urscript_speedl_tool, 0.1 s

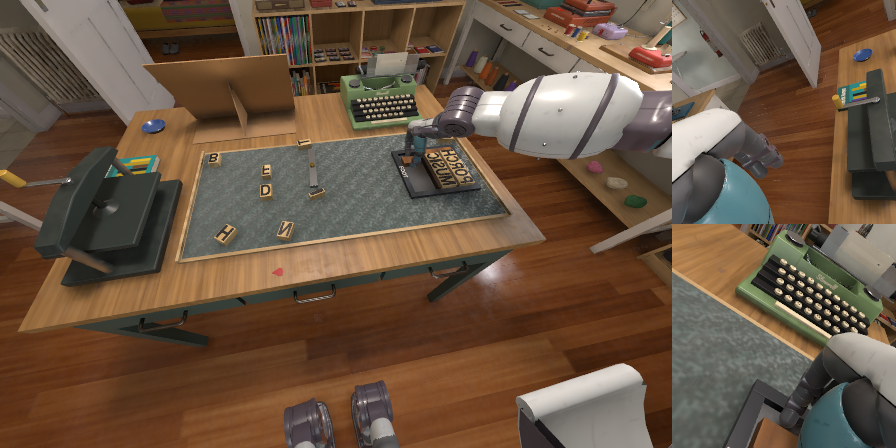R 257 518 609, 0 100 0, -13 0 99, 19, tips 21 31 153, 23 86 155, 9 54 88. L -598 165 14, 0 100 0, 67 0 -75, 119, tips 22 14 152, 30 -130 154, 6 -130 154. Base. Camera 560, 0 84 54, 100 0 0

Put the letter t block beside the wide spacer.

speedl(in_tool([0.000, 0.001, -0.062, 0.00, 0.00, 0.00]), a=5) # right
rq_move(212) # right
set_thumb([0.000, 0.000, 0.000]) # right
set_index([0.000, 0.000, 0.000]) # right
set_middle([0.000, -0.008, 0.014]) # right
speedl(in_tool([0.000, 0.000, 0.000, 0.00, 0.00, 0.00]), a=5) # left
rq_move(0) # left
set_thumb([0.000, 0.000, 0.000]) # left
set_index([0.000, 0.000, 0.000]) # left
set_middle([0.000, 0.000, 0.000]) # left
set_base([0.000, 0.000, 0.00])
